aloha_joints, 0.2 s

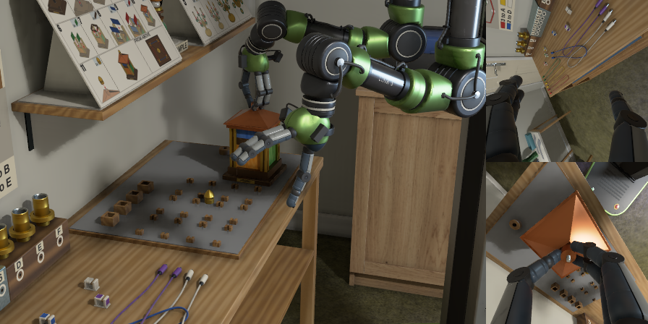R joints -9 -6 113 -34 -87 -121, 454 -224 212, -1 2 -100, -58 82 2, 11, tips 0 -15 145, 12 14 146, -12 13 146. L joints 29 -7 121 1 -109 -5, 461 419 272, 65 29 -71, -65 -29 -71, 126, tips 0 75 145, 12 -74 147, -12 -74 147. Torso joints 749. Base. Camera 544 1637 790, -3 -93 -37, -100 3 0
[0.503, -0.119, 2.114, 0.010, -1.909, -0.080, 1.00, 0.000, 0.075, 0.145, 0.012, -0.074, 0.147, -0.012, -0.074, 0.147, -0.152, -0.105, 1.968, -0.597, -1.524, -2.111, 0.09, 0.000, -0.015, 0.145, 0.012, 0.014, 0.146, -0.012, 0.013, 0.146, 0.749, 0.000, 0.000, 0.000]

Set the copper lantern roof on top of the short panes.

[0.503, -0.118, 2.113, 0.010, -1.909, -0.080, 1.00, 0.000, 0.075, 0.145, 0.012, -0.074, 0.147, -0.012, -0.074, 0.147, -0.153, -0.102, 1.961, -0.598, -1.520, -2.108, 0.00, 0.000, -0.016, 0.145, 0.012, 0.014, 0.146, -0.012, 0.013, 0.146, 0.749, 0.000, 0.000, 0.000]
